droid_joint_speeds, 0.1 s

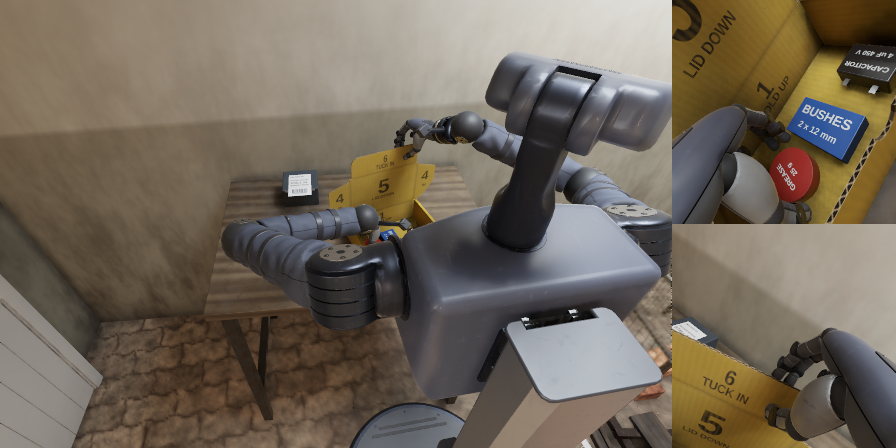R joints 63 32 -58 108 36 -66 57, 609 -33 273, 27 32 -91, 92 20 34, 24, tips 15 27 125, 24 66 125, 6 67 125, -10 40 66, -21 39 60. L joints 63 35 -95 105 27 -59 70, 515 70 17, 1 -1 -100, -95 31 -1, 67, tips 14 -4 124, 23 -86 125, 6 -85 125, -10 -40 66, -22 -39 59. Torso joints 768. Base. Camera -277 274 873, 72 -9 -69, -16 -99 -4

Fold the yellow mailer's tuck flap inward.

[0.00, 0.00, 0.00, -0.01, 0.00, 0.00, 0.00, 0.81, 0.001, 0.049, 0.000, -0.002, -0.056, -0.002, -0.002, -0.054, -0.002, 0.000, 0.000, 0.000, 0.000, 0.000, 0.000, 0.00, 0.00, 0.00, -0.01, 0.01, 0.01, 0.00, 0.33, 0.001, -0.017, -0.004, 0.000, 0.000, 0.000, 0.000, 0.000, 0.000, 0.000, 0.000, 0.000, 0.000, 0.000, 0.000, -0.001, 0.000, 0.000, 0.00]
